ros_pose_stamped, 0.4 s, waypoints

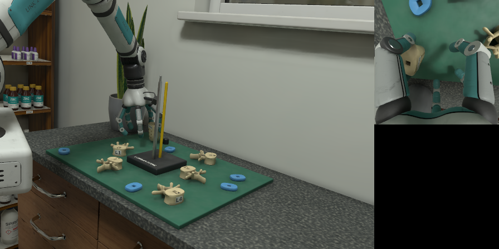R 580 390 65, 17 -1 -99, -76 63 -14, 104, tips 0 -74 147, 51 -17 146, 32 43 147, -31 43 147, -73 -20 147. Base. Camera 87 -687 391, 52 82 -24, 85 -51 10
pose: {position: {x: 0.5797, y: 0.3904, z: 0.0647}, orientation: {x: -0.426, y: 0.901, z: -0.041, w: 0.076}}
gripper: {position: 0.1044}
thumb: {thumb_x: 0.0000, thumb_y: -0.0742, thumb_z: 0.1469}
index: {index_x: 0.0508, index_y: -0.0167, index_z: 0.1464}
middle: {middle_x: 0.0315, middle_y: 0.0434, middle_z: 0.1466}
ring: {ring_x: -0.0312, ring_y: 0.0426, ring_z: 0.1466}
little: {little_x: -0.0727, little_y: -0.0200, little_z: 0.1472}
base: {forward: 0.0000, left: 0.0000, turn_left: 0.000}

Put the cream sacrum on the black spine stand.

pose: {position: {x: 0.5699, y: 0.3666, z: 0.1343}, orientation: {x: -0.438, y: 0.895, z: -0.040, w: 0.077}}
gripper: {position: 0.1017}
thumb: {thumb_x: 0.0000, thumb_y: -0.0707, thumb_z: 0.1474}
index: {index_x: 0.0504, index_y: -0.0167, index_z: 0.1464}
middle: {middle_x: 0.0308, middle_y: 0.0431, middle_z: 0.1466}
ring: {ring_x: -0.0310, ring_y: 0.0422, ring_z: 0.1465}
little: {little_x: -0.0667, little_y: -0.0241, little_z: 0.1481}
base: {forward: -0.0001, left: -0.0001, turn_left: 0.000}
